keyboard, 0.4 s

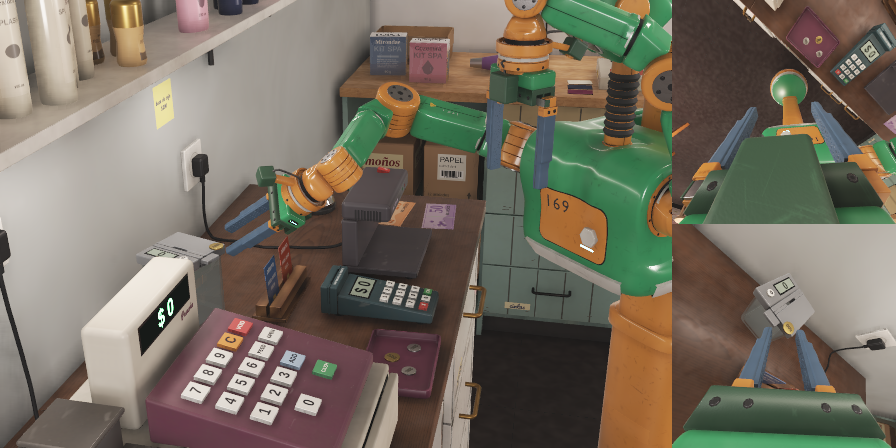R -178 573 1269, -76 59 27, -10 -52 85, 35. L 231 397 1080, 0 100 0, -52 0 86, 80. Camera 728, -1 40 92, 100 2 0

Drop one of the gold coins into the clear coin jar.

R> a5 f6 w2 i35 q9 l4
